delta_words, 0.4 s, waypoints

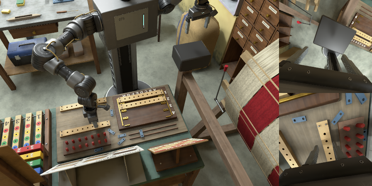R -266 1066 662, 1 100 0, 24 0 -97, 46. L 294 734 1038, 0 100 0, -92 0 -40, 110. Base. Camera 1129, -1 78 63, 100 2 0

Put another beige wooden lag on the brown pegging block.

R left 59 down 21 near 21 tipleft 1 L right 0
